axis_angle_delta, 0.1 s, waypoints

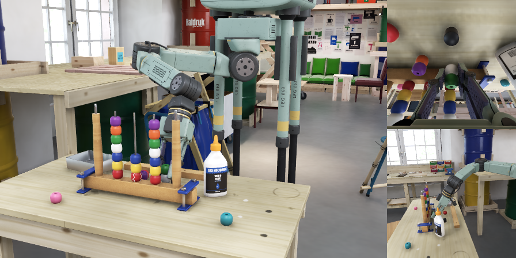R 811 -6 54, 52 2 -85, -4 100 0, 26. Camera 1731 499 414, -88 -41 -23, -42 91 0

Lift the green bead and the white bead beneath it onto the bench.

position: -0.1 -0.1 -2.7; rotation: 0.33 0.68 -0.66 0.2; gripper: 0.0
